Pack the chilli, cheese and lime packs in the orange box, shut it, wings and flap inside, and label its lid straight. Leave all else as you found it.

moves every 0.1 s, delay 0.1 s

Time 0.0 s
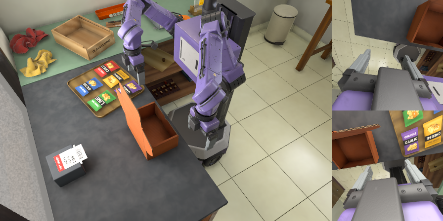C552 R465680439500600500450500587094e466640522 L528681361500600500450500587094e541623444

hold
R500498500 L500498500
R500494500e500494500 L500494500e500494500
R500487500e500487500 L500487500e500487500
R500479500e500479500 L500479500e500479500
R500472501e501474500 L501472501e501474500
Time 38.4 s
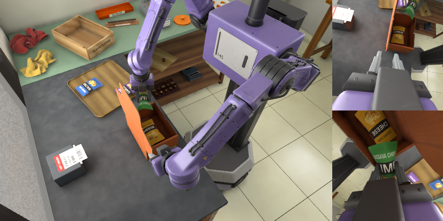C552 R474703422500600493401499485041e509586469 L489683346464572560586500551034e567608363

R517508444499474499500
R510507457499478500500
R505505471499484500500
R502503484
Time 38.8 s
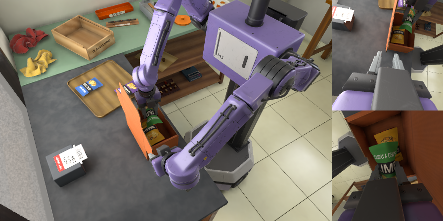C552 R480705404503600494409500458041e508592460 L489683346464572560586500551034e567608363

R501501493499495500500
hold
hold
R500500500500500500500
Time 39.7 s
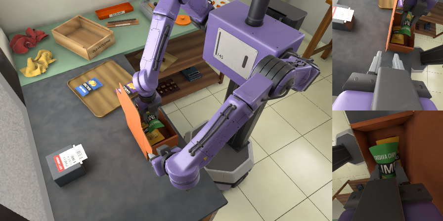C552 R481707399503600493413500451041e507595458 L489683346464572560586500551034e567608363

R499545493500500500540
R500532496500500500519
hold
R501506500
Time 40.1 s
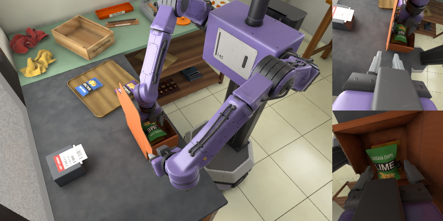C552 R480720397504600494413500451090e504604451 L489683346464572560586500551034e567608363

hold
hold
hold
hold
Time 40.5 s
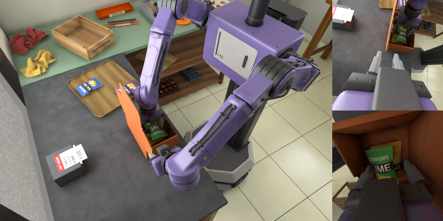C552 R481722397503600494413500451090e504605451 L489683346464572560586500551034e567608363

hold
hold
hold
R499484503499500500500
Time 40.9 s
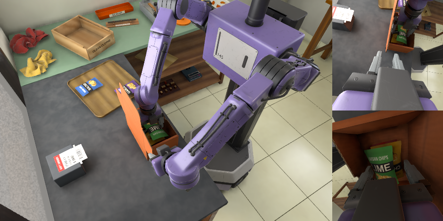C552 R481722397503600494413500451090e504605451 L489683346464572560586500551034e567608363

R498467506
R495449514498500499500
R492441524498500499460
R486442536498500499460
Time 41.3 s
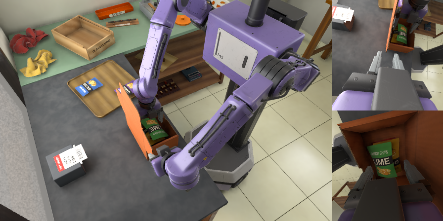C552 R480712399504600492413499451090e505600455 L489683346464572560586500551034e567608363

R479447546498501499460
R473453552498501498485e498470555
R468457555498500498500e497476556
R463459553498500498500
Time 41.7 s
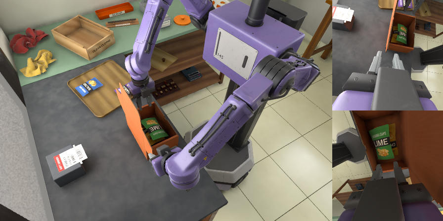C552 R473695412505599489413499451034e505588471 L489683346464572560586500551034e567608363

R458459549498500498500
R451459540498500499500
R447461529498500499500
R448469508498500499500
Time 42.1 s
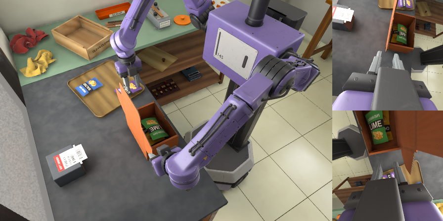C552 R460682426506599487413499451034e502583487 L489683346464572560586500551034e567608363

R455480491498501499500
R468491481
R481499481
R492502487499500500500
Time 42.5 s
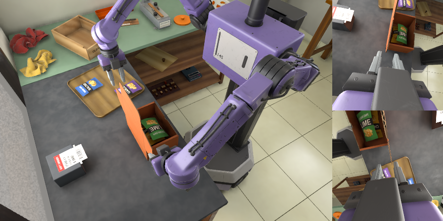C552 R446676425508599485412499452034e496587489 L489683346464572560586500551034e567608363

hold
hold
hold
hold
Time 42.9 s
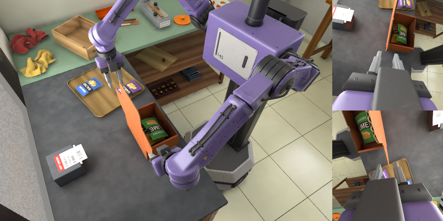C552 R445677422508598484412499452034e495589486 L489683346464572560586500551034e567608363

hold
R501507499 L496508506e494502505
R501515498 L493516513
R502523497 L489523520
R501526496500500500484 L487526522500499500484
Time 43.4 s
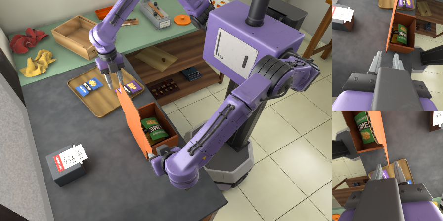C552 R446678422508598484412499452034e494589486 L488685347464572560586500551034e565609364

R502524496 L488525521
R502520496 L490521517
R502513498 L494514511
L497507506
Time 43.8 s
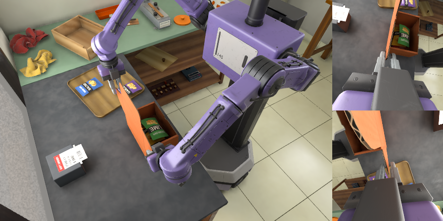C552 R446686421508598484412499452018e492591483 L484692353464572559586500551018e562611366

hold
R500500500500500500491 L500500501500500500482
R500500500
hold
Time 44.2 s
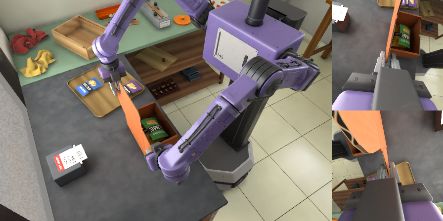C552 R446688421508598484412499452009e492592483 L484694355464572559586500552016e561612366

hold
hold
Le505500493
Le511501484
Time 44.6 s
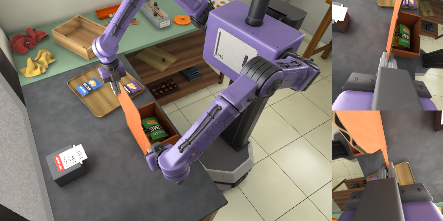C552 R446688421508598484412499452009e491592483 L484694355464572559586500552006e561612366

Le517502477
Le520505472
Le521507472
Le519509473
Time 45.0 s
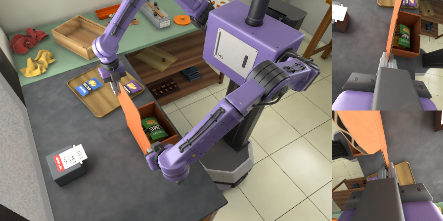C552 R446688421508598484412499452009e492592483 L484694355464572559586500551006e565612361

Re492504510
Re484510520
Re477516529
R500500500e474521532
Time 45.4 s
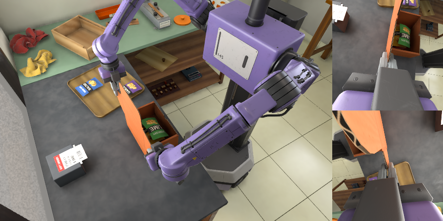C552 R446688420508598484412499452009e490593485 L484694355464572559586500552006e570614355

Re474524533
Re474528531
R500500500e475531529
Re477534527
